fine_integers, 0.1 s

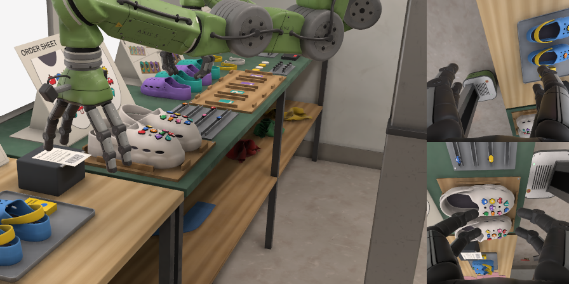R 485 -67 196, 1 15 -99, -100 1 0, 59, tips 18 -37 138, 18 38 138, -18 37 138, -18 -37 138. L 414 594 227, 0 -1 -100, 97 -26 0, 126, tips 18 74 147, 18 -74 147, -18 -74 147, -18 74 147. Base. Camera -87 1448 626, 28 -89 -36, -95 -32 4
48543,-6689,19606,-21302,21503,1560,5929,1792,-3736,13791,1842,3793,13819,-1842,3735,13794,-1842,-3720,13801,41403,59355,22727,24921,19063,-57,12610,1842,7400,14657,1842,-7408,14654,-1842,-7408,14654,-1842,7408,14653,0,0,0

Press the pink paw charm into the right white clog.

48555,-7290,19747,-21348,21623,1541,5944,1794,-3748,13819,1842,3820,13871,-1842,3725,13798,-1842,-3719,13805,41405,59369,22720,24925,19067,-50,12610,1842,7401,14657,1842,-7408,14653,-1842,-7408,14653,-1842,7409,14653,-9,-10,-1
